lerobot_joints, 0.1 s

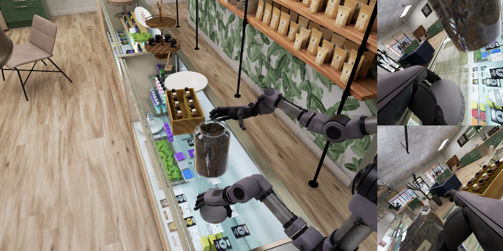R joints 50 -10 49 65 -63 7, 687 72 1156, -25 93 -26, 97 26 -1, 96, tips 15 -37 108, 29 132 104, 5 134 105, -19 133 102, -45 125 82. L joints 1 2 107 -13 -70 20, 486 320 977, 4 3 -100, -94 -34 -5, 96, tips 15 20 119, 26 -105 124, 5 -105 125, -16 -104 121, -40 -102 103. Torso joints 608. Base. Camera -32 850 1969, 62 -49 -62, -63 -78 -2
{"right_j1.pos": 49.6, "right_j2.pos": -10.2, "right_j3.pos": 48.7, "right_j4.pos": 65.0, "right_j5.pos": -63.4, "right_j6.pos": 7.4, "right_grip.pos": 100, "right_thumb_x.pos": 15.1, "right_thumb_y.pos": -36.7, "right_thumb_z.pos": 107.9, "right_index_x.pos": 29.0, "right_index_y.pos": 131.9, "right_index_z.pos": 104.2, "right_middle_x.pos": 5.0, "right_middle_y.pos": 133.6, "right_middle_z.pos": 105.4, "right_ring_x.pos": -19.0, "right_ring_y.pos": 133.0, "right_ring_z.pos": 101.9, "right_little_x.pos": -45.0, "right_little_y.pos": 125.0, "right_little_z.pos": 81.8, "left_j1.pos": 0.8, "left_j2.pos": 1.7, "left_j3.pos": 106.7, "left_j4.pos": -12.8, "left_j5.pos": -70.2, "left_j6.pos": 20.4, "left_grip.pos": 100, "left_thumb_x.pos": 15.4, "left_thumb_y.pos": 19.6, "left_thumb_z.pos": 118.9, "left_index_x.pos": 25.9, "left_index_y.pos": -105.4, "left_index_z.pos": 124.4, "left_middle_x.pos": 5.0, "left_middle_y.pos": -104.8, "left_middle_z.pos": 125.0, "left_ring_x.pos": -15.9, "left_ring_y.pos": -103.8, "left_ring_z.pos": 121.4, "left_little_x.pos": -39.7, "left_little_y.pos": -101.9, "left_little_z.pos": 103.3, "t1.pos": 608.4, "forward.pos": 0.0, "left.pos": 0.0, "turn_left.pos": 0.0}

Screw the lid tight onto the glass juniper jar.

{"right_j1.pos": 49.6, "right_j2.pos": -10.2, "right_j3.pos": 48.7, "right_j4.pos": 65.0, "right_j5.pos": -63.4, "right_j6.pos": 7.4, "right_grip.pos": 100, "right_thumb_x.pos": 15.0, "right_thumb_y.pos": -38.3, "right_thumb_z.pos": 106.8, "right_index_x.pos": 28.5, "right_index_y.pos": 132.0, "right_index_z.pos": 104.1, "right_middle_x.pos": 5.0, "right_middle_y.pos": 133.3, "right_middle_z.pos": 104.6, "right_ring_x.pos": -19.4, "right_ring_y.pos": 132.8, "right_ring_z.pos": 102.0, "right_little_x.pos": -44.9, "right_little_y.pos": 124.5, "right_little_z.pos": 82.6, "left_j1.pos": 0.9, "left_j2.pos": 1.8, "left_j3.pos": 106.6, "left_j4.pos": -12.8, "left_j5.pos": -70.2, "left_j6.pos": 20.4, "left_grip.pos": 100, "left_thumb_x.pos": 15.4, "left_thumb_y.pos": 12.6, "left_thumb_z.pos": 120.9, "left_index_x.pos": 25.9, "left_index_y.pos": -102.4, "left_index_z.pos": 125.4, "left_middle_x.pos": 5.0, "left_middle_y.pos": -102.8, "left_middle_z.pos": 125.0, "left_ring_x.pos": -15.9, "left_ring_y.pos": -99.8, "left_ring_z.pos": 121.4, "left_little_x.pos": -38.7, "left_little_y.pos": -97.9, "left_little_z.pos": 105.3, "t1.pos": 608.4, "forward.pos": 0.0, "left.pos": 0.0, "turn_left.pos": 0.0}
